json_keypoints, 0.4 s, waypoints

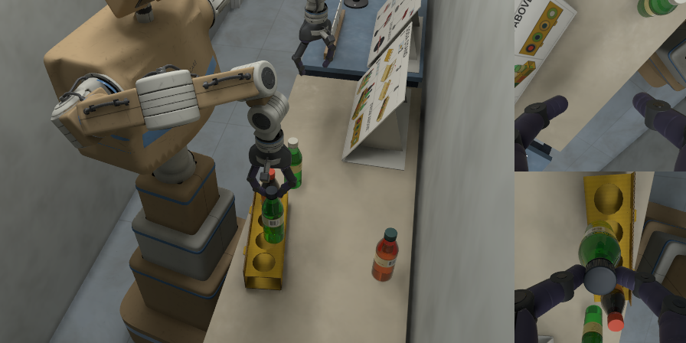R 382 -137 1040, 0 -1 -100, -98 -22 0, 21, tips 0 -19 145, 0 19 146. L 330 291 1096, 0 0 -100, -63 -78 0, 58, tips 0 37 146, 0 -37 147. Base. Camera 711 -855 1916, -32 62 -72, 91 41 -5
{"right": {"points": [381.4, -136.5, 1159.8, 401.9, -132.7, 1039.8, 361.5, -141.8, 1039.8], "thumb": [0.0, -19.4, 145.4], "index": [0.0, 18.6, 146.2]}, "left": {"points": [329.9, 291.2, 1215.7, 305.2, 261.1, 1095.7, 354.2, 321.4, 1095.6], "thumb": [0.0, 37.3, 145.9], "index": [0.0, -37.0, 146.8]}, "base": [0.0, 0.0, 0.000]}

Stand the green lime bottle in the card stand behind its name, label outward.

{"right": {"points": [339.0, -71.5, 1144.2, 349.1, -62.2, 1024.2, 328.9, -79.8, 1024.1], "thumb": [0.0, 7.0, 132.2], "index": [0.0, -20.3, 124.3]}, "left": {"points": [329.5, 292.0, 1215.6, 305.0, 262.0, 1095.6, 353.9, 322.3, 1095.6], "thumb": [0.0, 37.2, 145.9], "index": [0.0, -37.8, 146.7]}, "base": [0.1, 0.3, 0.001]}
